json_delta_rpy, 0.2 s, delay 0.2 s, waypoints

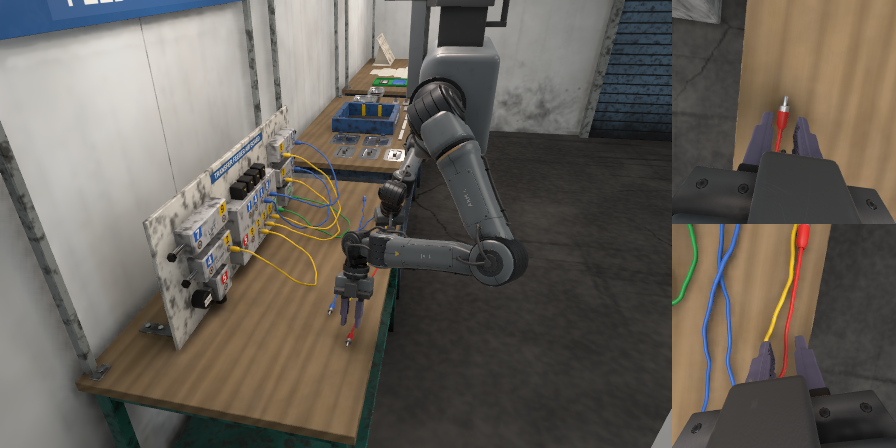R 176 -104 63, 13 -36 -93, -94 -33 0, 26. L 209 363 62, 2 37 -93, 100 -6 0, 26. Base. Camera 32 1247 871, 20 -85 -49, -97 -22 -2

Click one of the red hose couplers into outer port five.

{"right": {"position": {"x": -1.0, "y": 0.0, "z": -4.0}, "rotation": {"roll": 0.0, "pitch": 0.2, "yaw": 0.1}}, "left": {"position": {"x": 0.8, "y": 0.2, "z": -4.0}, "rotation": {"roll": -0.1, "pitch": 0.0, "yaw": -0.2}}, "base": {"forward": 0.6, "left": 0.0, "turn_left": 0.0}}
